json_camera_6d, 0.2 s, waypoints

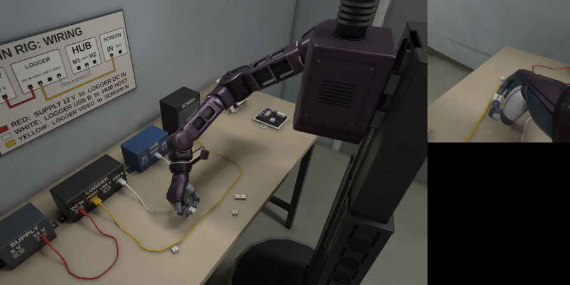R -61 197 847, 44 83 33, -52 54 -66, 6, tips 15 25 91, 15 50 92, 5 36 60, -8 34 53, -18 33 49. Base. Camera 730, 0 -78 -63
{"arm": {"position": [-0.061, 0.197, 0.847], "rotation": [0.730, -0.122, -0.672, -0.521, 0.537, -0.663], "gripper": 0.006, "thumb": [0.015, 0.025, 0.091], "index": [0.015, 0.050, 0.092], "middle": [0.005, 0.036, 0.060], "ring": [-0.008, 0.034, 0.053], "little": [-0.018, 0.033, 0.049]}, "base": [0.000, 0.000, 0.000]}

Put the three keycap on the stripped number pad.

{"arm": {"position": [-0.034, 0.165, 0.878], "rotation": [0.662, -0.066, -0.746, -0.632, 0.486, -0.604], "gripper": 0.004, "thumb": [0.015, 0.026, 0.090], "index": [0.015, 0.048, 0.091], "middle": [0.005, 0.036, 0.061], "ring": [-0.008, 0.034, 0.053], "little": [-0.018, 0.033, 0.049]}, "base": [0.000, 0.000, 0.000]}
